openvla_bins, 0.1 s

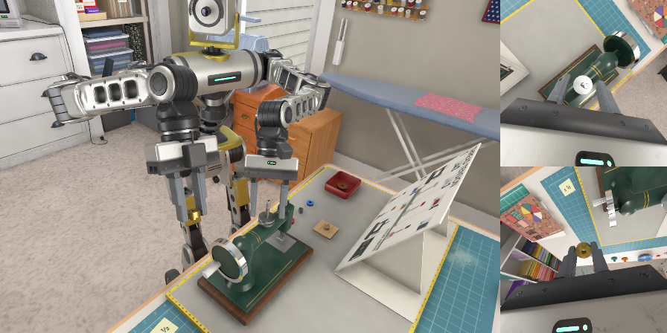R -98 75 535, 12 98 14, 74 -18 65, 27. L 38 98 688, -7 100 5, -100 -7 0, 50. Base. Camera 1519, 6 -84 -55

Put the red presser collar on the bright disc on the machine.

128 128 128 128 128 128 41 129 118 122 128 128 128 116 128 128 128
